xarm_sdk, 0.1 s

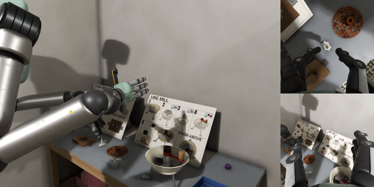R 433 -261 409, 76 64 -7, 64 -72 26, 126, tips 0 -75 145, 23 74 147, 0 74 147, -23 74 147. L 497 103 73, 33 -24 -91, -59 -81 0, 38, tips 0 31 145, 23 -103 129, 0 -24 147, -23 -103 129. Base. Camera -78 -976 621, 61 75 -25, 78 -63 0
right.set_servo_cartesian([433.3, -260.7, 409.3, 105.0, -74.2, 115.8])
right.set_gripper_position(850)
right.move_thumb(0.0, -75.3, 145.1)
right.move_index(23.0, 73.6, 146.7)
right.move_middle(0.0, 73.6, 146.7)
right.move_ring(-23.0, 73.6, 146.7)
left.set_servo_cartesian([497.4, 102.5, 73.2, -179.8, -24.2, -36.1])
left.set_gripper_position(253)
left.move_thumb(0.0, 31.0, 145.3)
left.move_index(23.0, -102.8, 129.1)
left.move_middle(0.0, -24.3, 146.9)
left.move_ring(-23.0, -102.8, 129.1)
base.move(0.0, 0.0, 0.0)

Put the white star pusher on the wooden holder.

right.set_servo_cartesian([433.3, -260.7, 409.2, 104.9, -74.1, 115.9])
left.set_servo_cartesian([498.3, 101.9, 67.5, -179.8, -24.2, -36.0])
left.set_gripper_position(224)
left.move_thumb(0.0, 30.0, 145.3)
left.move_index(23.0, -101.8, 129.1)
left.move_middle(0.0, -23.3, 146.9)
left.move_ring(-23.0, -101.8, 129.1)
